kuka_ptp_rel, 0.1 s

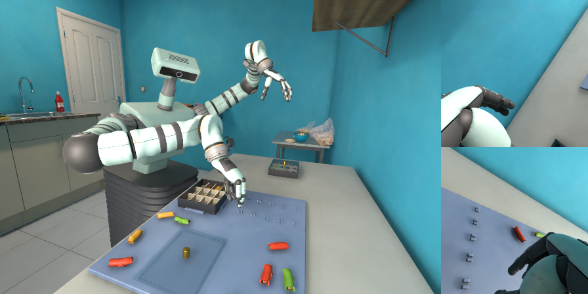R joints 87 68 -54 111 91 -108 117, 614 -215 63, 2 7 -100, 93 -36 -1, 14, tips 13 21 104, 13 58 106, 5 37 63. L joints 139 70 -75 97 129 -112 94, 561 159 318, 0 0 -100, -100 0 0, 81, tips 13 10 103, 18 -89 104, 3 -90 105. Torso joints 101. Camera 868 -657 329, -55 80 -24, 82 57 2

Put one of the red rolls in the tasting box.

R: PTP_REL {A1 -0.55, A2 -0.50, A3 0.66, A4 -3.39, A5 -1.81, A6 1.96, A7 0.54}
R: GRIP(13.4)
